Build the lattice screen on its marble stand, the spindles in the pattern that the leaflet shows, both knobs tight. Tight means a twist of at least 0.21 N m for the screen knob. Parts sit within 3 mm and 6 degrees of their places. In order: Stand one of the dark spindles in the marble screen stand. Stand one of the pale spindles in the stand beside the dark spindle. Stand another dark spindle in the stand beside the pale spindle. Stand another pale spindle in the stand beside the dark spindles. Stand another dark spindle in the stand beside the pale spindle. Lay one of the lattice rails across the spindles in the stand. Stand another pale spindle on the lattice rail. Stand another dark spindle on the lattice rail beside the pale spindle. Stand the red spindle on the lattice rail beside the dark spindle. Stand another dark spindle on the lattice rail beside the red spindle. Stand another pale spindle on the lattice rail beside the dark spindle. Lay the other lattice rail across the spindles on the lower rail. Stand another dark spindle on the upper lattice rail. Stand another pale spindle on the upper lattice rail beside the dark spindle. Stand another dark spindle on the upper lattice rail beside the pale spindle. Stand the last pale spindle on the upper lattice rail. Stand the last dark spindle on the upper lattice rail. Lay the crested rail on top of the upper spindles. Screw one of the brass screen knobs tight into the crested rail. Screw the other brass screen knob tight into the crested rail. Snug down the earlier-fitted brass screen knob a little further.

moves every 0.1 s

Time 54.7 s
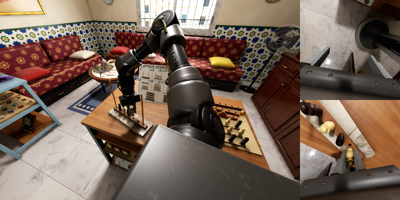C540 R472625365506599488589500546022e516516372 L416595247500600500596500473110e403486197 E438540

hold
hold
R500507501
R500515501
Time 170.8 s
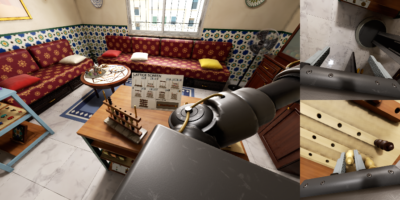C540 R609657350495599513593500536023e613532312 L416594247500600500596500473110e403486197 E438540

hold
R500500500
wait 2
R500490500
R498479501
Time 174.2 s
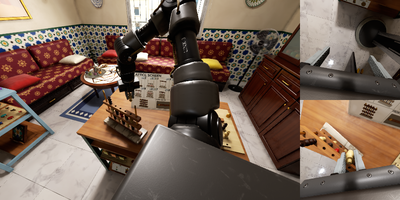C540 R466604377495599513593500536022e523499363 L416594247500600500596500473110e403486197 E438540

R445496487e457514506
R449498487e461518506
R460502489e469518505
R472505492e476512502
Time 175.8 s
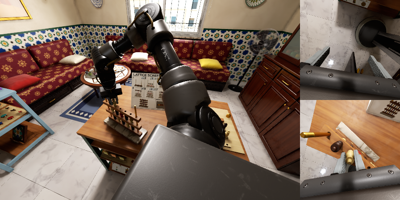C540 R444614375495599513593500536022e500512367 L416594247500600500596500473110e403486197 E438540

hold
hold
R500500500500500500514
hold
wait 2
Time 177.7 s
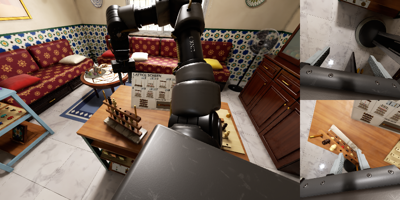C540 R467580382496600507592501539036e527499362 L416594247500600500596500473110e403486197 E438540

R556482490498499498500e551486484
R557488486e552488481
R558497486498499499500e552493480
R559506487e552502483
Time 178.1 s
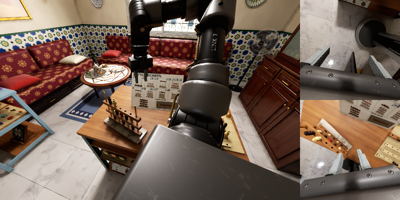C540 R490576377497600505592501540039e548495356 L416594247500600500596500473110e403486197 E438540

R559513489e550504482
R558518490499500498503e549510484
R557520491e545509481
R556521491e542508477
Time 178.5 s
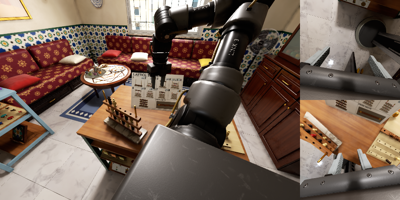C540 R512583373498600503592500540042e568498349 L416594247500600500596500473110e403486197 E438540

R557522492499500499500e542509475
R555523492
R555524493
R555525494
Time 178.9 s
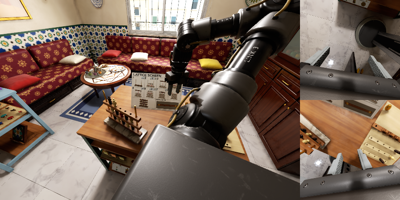C540 R534593370498600503592501540042e585504339 L416594247500600500596500473110e403486197 E438540

R554525494
R554526494499500499500
R553526494
R553526495
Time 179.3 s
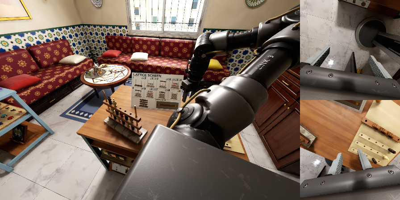C540 R556603368498600501591501540042e597510328 L416594247500600500596500473110e403486197 E438540

R553527495
R553527495500499499500
R553527494
R553527494500500499500
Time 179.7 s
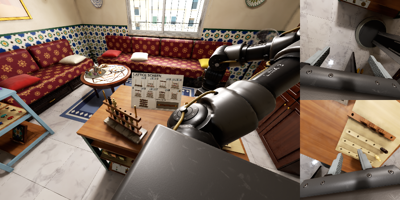C540 R577614366499600501591501541042e604515318 L416594247500600500596500473110e403486197 E438540

R552528495
R552528495500500499500
R552528495
R552527495
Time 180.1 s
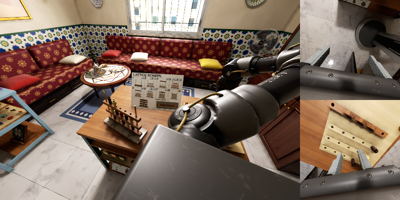C540 R598626364499600501591501541042e609522312 L416594247500600500596500473110e403486197 E438540

R553528495500500499500e509521494
R551528495e508522497
R549528495499500499500e507522500
R544526496
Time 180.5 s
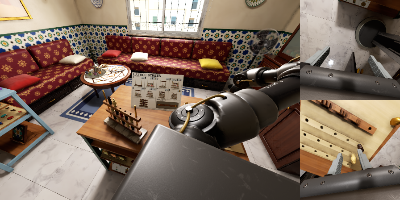C540 R618637361499600500591501541042e613530311 L416594247500600500596500473110e403486197 E438540

R534523497
R523518498
R513510499
hold
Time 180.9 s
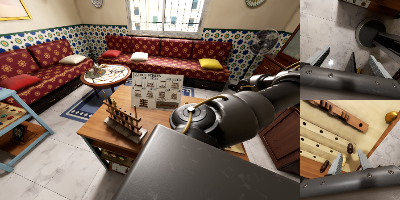C540 R627643360500600500591500541042e614536312 L416594247500600500596500473110e402486197 E438540

hold
hold
hold
R500508500
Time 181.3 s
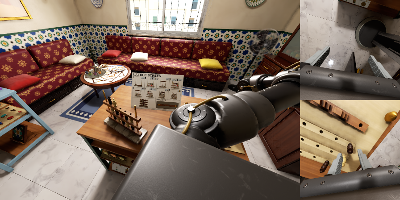C540 R627643361500600500591500541042e614536312 L416594247500600500596500473110e403486197 E438540

R500516500
R499525500
R500528500
R500525500
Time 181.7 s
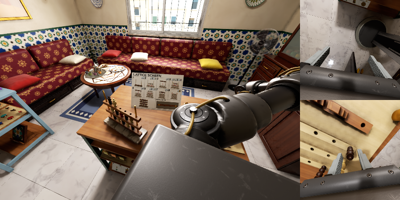C540 R627653360500600500591500541042e614542314 L416594247500600500596500473110e403486197 E438540

R500518500
R500510499
hold
hold
R499499500500500500460
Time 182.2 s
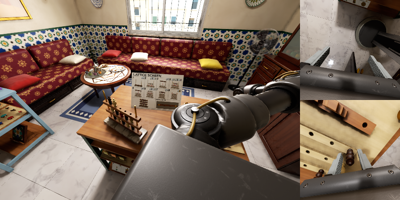C540 R627657360500600500591500541042e615546315 L416594247500600500596500473110e403486197 E438540

R500499500500500500460
R500500500500500500460
R500500500500500500472
hold
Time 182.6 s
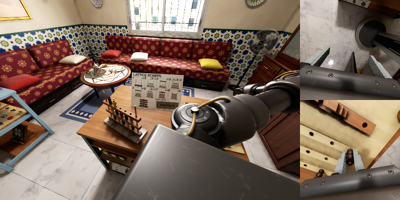C540 R627657360500600500591500541020e615546315 L416594247500600500596500473110e403486197 E438540

hold
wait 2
R500490500
R498479500e500485494
R488470499e500479490
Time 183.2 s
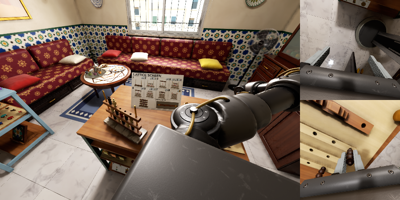C540 R626652360500600500591500541020e614543314 L416594247500600500596500473110e402486197 E438540

R476468498
R464466498
R457465498
R453465498
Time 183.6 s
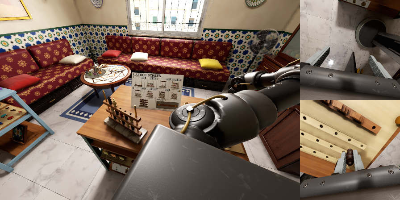C540 R612638360501600500591499541020e613532311 L416594247500600500596500473110e403486197 E438540

R452465498
R451466498e493478499
R451466498
R450467499
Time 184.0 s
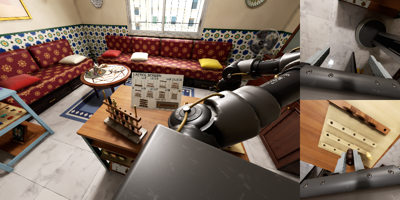C540 R592624360501600500591499541020e610523310 L416594247500600500596500473110e403486197 E438540

R449469499
R448471500
R447472500
R446474501
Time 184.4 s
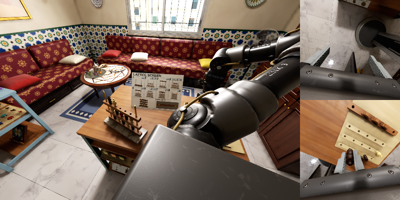C540 R572612359501600500591499541020e605514316 L416594247500600500596500473110e403486197 E438540

R445476502
R444478502e481489529
R445480503
R444482504
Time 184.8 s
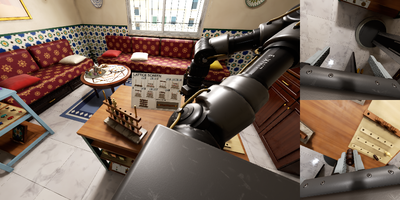C540 R550604361501600500591500541020e597509327 L416594247500600500596500473110e403486197 E438540

R444485504
R441486504
R441487505
R441489505
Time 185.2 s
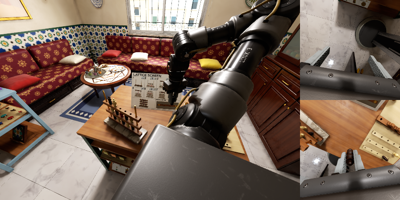C540 R527599363501600500591499541020e583506342 L416594247500600500596500473110e403486197 E438540

R441491505
R441493505
R441495505e446490526
R440497504e441486520
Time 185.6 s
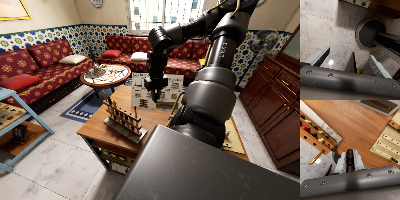C540 R504596365501600499591499541020e563504356 L416594247500600500596500473110e403486197 E438540

R439499503e438484514
R440502503
R440505503
R441508503
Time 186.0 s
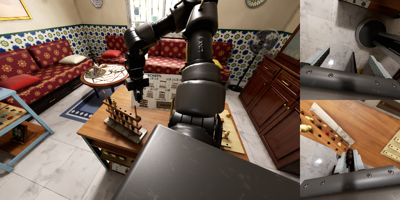C540 R480598366501600499591499541020e538498361 L416594247500600500596500473110e403486197 E438540

R441511503
R443512503e445509506
R448512502501499501500e454517509
R460512502e466519509
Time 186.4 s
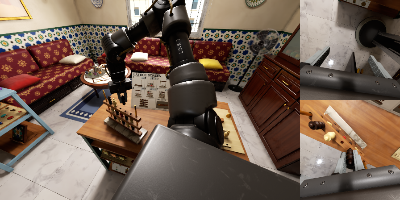C540 R459603367501600499591499541020e515501364 L416594247500600500596500473110e403486197 E438540

R473511502e476513505
R487506502
R495501500
hold
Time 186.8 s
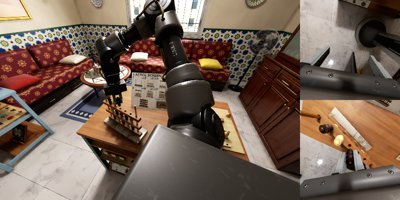C540 R453605367500600500591500541020e508505365 L416594247500600500596500473110e403486197 E438540

hold
hold
R499507504
R498514506
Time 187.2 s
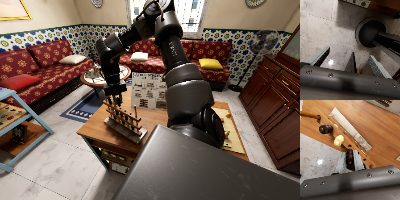C540 R453607368500600500591500541020e508505365 L416594247500600500596500473110e403486197 E438540

R498517505
R499515503
R500513501
R501511500
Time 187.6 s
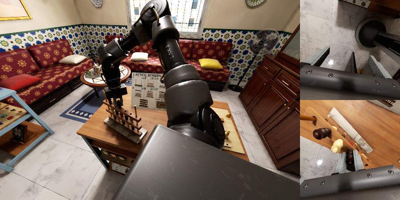C540 R453613369500600500591500541020e506509367 L416594247500600500596500473110e403486197 E438540

R500506499
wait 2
R500500500
hold
R500500500500500500516
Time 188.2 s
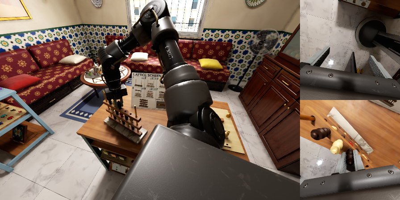C540 R453614369500600500591500541020e505509367 L416594247500600500596500473110e403486197 E438540

hold
hold
hold
hold
hold
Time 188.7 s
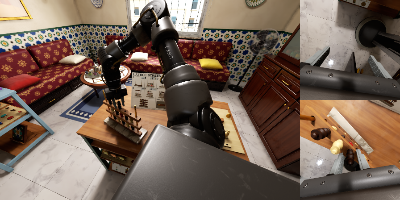C540 R453614369500600500591500541036e505509367 L416594247500600500596500473110e403486197 E438540

R500489500
R501476500
R505461500499500500500
R512452500499499499500
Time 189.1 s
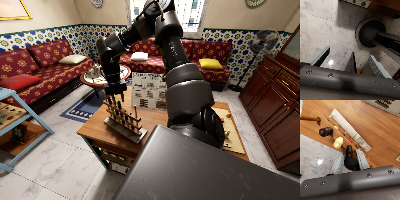C540 R454603369500600499591500542036e508505365 L416594247500600500596500473110e403486197 E438540

R525452500498498499500
R538459501496496498500
R550471500495495497500e549493498
R557481499495495497504
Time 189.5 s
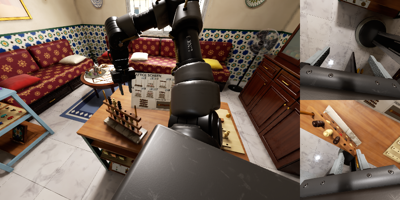C540 R469588369502600495589500546036e524498362 L416594247500600500596500473110e403486197 E438540

R560491497496496498500
R560498495497497498505e554507497
R560506492498498498500e551506493
R560512491498499498500e549505489
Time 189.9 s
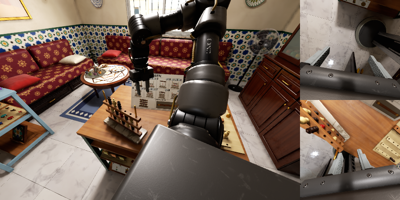C540 R493588366504599491587501550041e546501361 L416594247500600500596500473110e403486197 E438540

R560517491499499498500e548504485
R558519492e547508484
R558520492499499499500e548514484
R556521491499499499500e544512482
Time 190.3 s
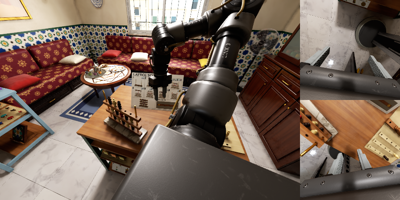C540 R516595363505599489586501551041e566504355 L416594247500600500596500473110e403486197 E438540

R556522490e541508477
R556522491e538505473
R556522491e535506472
R556522491500500499500
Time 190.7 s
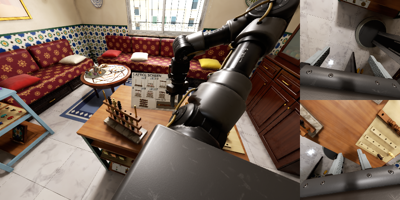C540 R538604360506599489586501551041e582507344 L416594247500600500596500473110e403486197 E438540

R556523491
R556523491
R555523491500499499500
R555523491
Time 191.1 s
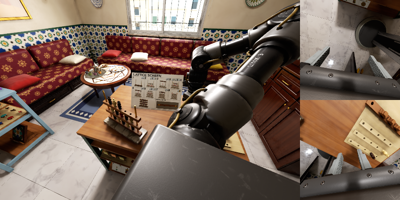C540 R560614356506599489586500552041e594510332 L416594247500600500596500473110e403486197 E438540

R555523491
R555523491
R555523491499500499500
R554523492
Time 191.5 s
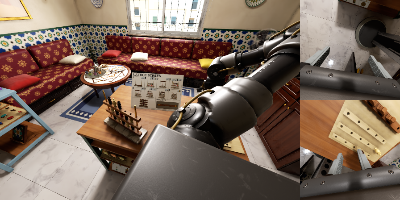C540 R579622353506599489586500552041e602514322 L416594247500600500596500473110e403486197 E438540

R554523492
R554524492
R555524491e515518482
R554524491e512517487
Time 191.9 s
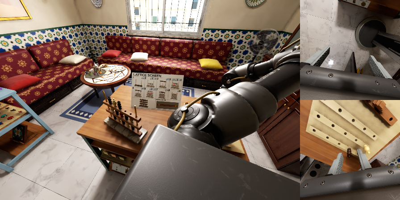C540 R603633349507599488586501552041e608519315 L416594247500600500596500473110e403486197 E438540

R551524492e506511496
R548523493e503510502
R537519495
R526515496
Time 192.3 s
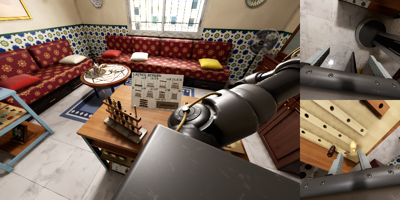C540 R621641346507599488586501552041e610524314 L416594247500600500596500473110e403486197 E438540

R514508497
R505503499
hold
hold
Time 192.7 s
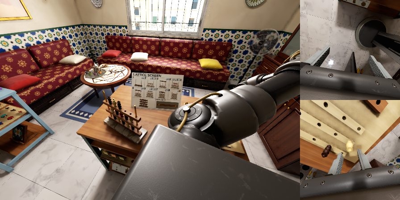C540 R623643346507599488586500552041e611526314 L416594247500600500596500473110e403486197 E438540

hold
R500508500
R500517500
R500525500
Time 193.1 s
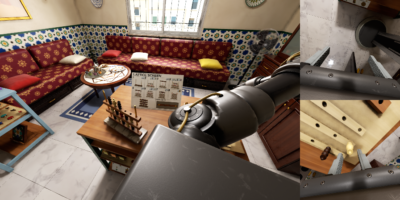C540 R623647346507599488586500552041e611529315 L416594247500600500596500473110e403486197 E438540

R500528500
R500525500
R500519500
R500510499
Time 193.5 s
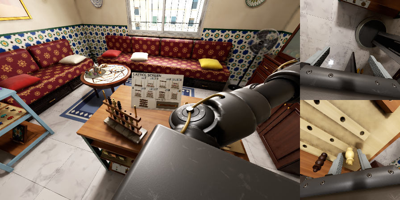C540 R623657346507599488586500552041e612536317 L416594247500600500596500473110e403486197 E438540

hold
hold
R500499500500500500460
hold
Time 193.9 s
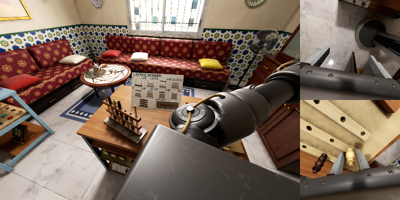C540 R623657346507599488586500552028e612537318 L416594247500600500596500473110e403486197 E438540

hold
hold
hold
hold
R500490500
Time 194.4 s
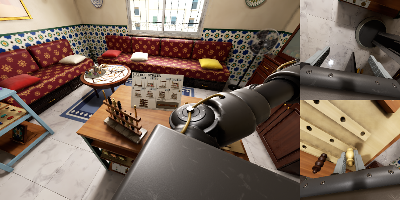C540 R623657346507599488586500552022e612537318 L416594247500600500596500473110e403486197 E438540

R498479501e499485494
R487472502
R474471505
R462471508
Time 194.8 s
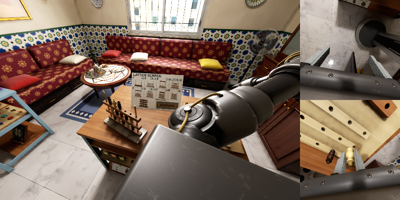C540 R616646347507599488586500552022e611530317 L416595247500600500596500473110e402486197 E438540

R455471510
R451471511
R449471511e488481510
R449472511e487484513
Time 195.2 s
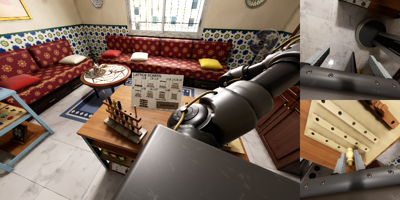C540 R597634352508599488586500552022e606520320 L416594247500600500596500473110e403486197 E438540

R449472511e486485515
R449473511e484486518
R449475511e484488519
R448476512e483491522
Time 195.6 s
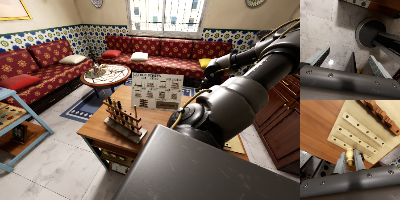C540 R577624357507599488586500552022e600514327 L416594247500600500596500473110e403486197 E438540

R448476512e481493524
R447478512
R446479512
R446480512
